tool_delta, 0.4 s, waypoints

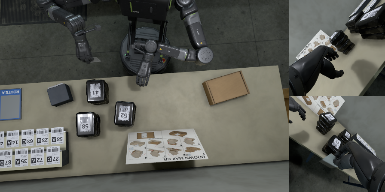R -307 1111 393, 0 100 0, 12 0 -99, 0, tips 16 41 123, 22 52 125, 4 52 125, -13 48 122, -27 50 109. L -26 1220 293, -4 93 -37, 32 36 87, 50, tips 15 -14 125, 21 -79 126, 4 -79 125, -12 -79 122, -28 -81 110. Base. Camera 1339, 0 99 15, 100 0 0

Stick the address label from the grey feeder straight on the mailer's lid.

R503501499500500500500t501508498i499494498m500497499r500500500l500500500 L498500500500500500499t500500500i500499500m500499500r500500500l500500500 B494617586
